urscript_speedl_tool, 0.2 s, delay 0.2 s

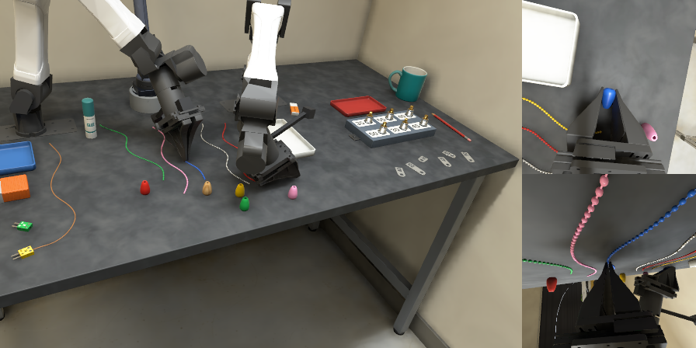R -107 569 859, 47 74 -49, 72 0 69, 3. L 149 568 844, 44 87 23, 46 0 -89, 19. Camera 582, 7 57 82, 99 -12 0

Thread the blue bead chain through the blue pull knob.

speedl(in_tool([-0.038, -0.002, -0.051, -0.55, -0.06, -0.49]), a=5) # right
rq_move(245) # right
speedl(in_tool([0.045, 0.001, -0.086, -0.02, -0.41, -0.05]), a=5) # left
rq_move(194) # left
